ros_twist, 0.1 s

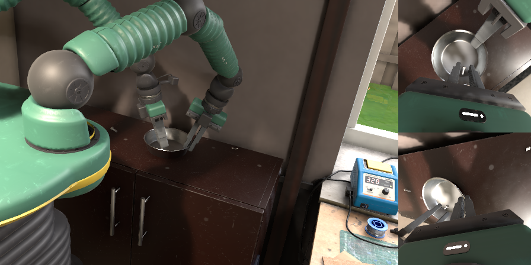R 566 -241 30, -9 33 -94, 24 -91 -35, 7. L 521 -169 43, 20 -21 -96, -71 -71 0, 24. Base. Camera -467 -678 651, 83 33 -45, 42 -90 11

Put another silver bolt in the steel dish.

right_twist: {linear: {x: 0.000, y: 0.000, z: 0.000}, angular: {x: 0.00, y: 0.00, z: 0.00}}
right_gripper: {position: 0.005}
left_twist: {linear: {x: 0.006, y: 0.077, z: 0.099}, angular: {x: 0.05, y: 0.01, z: -0.26}}
left_gripper: {position: 0.024}
cmd_vel: {linear: {x: 0.000, y: 0.000}, angular: {z: 0.00}}
